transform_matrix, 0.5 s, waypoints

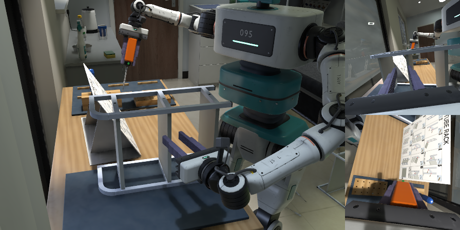R 199 -607 246, 37 12 -92, 85 -44 28, 42. L 512 50 231, -23 -97 0, -97 23 -1, 40. Base. Camera 1042 621 675, -61 -67 -43, -74 68 0
right matrix: 0.369 0.853 0.369 0.199 0.891 -0.437 0.121 -0.607 0.264 0.284 -0.922 0.246; gripper: 0.042
left matrix: -0.006 -0.974 -0.227 0.512 -0.001 0.227 -0.974 0.050 1.000 -0.006 -0.003 0.231; gripper: 0.040
base: 0.000 0.000 0.000

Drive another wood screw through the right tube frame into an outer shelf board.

right matrix: -0.016 0.765 0.643 0.333 0.817 -0.361 0.450 -0.487 0.577 0.533 -0.620 0.343; gripper: 0.032
left matrix: -0.006 -0.974 -0.227 0.512 -0.001 0.227 -0.974 0.050 1.000 -0.006 -0.002 0.231
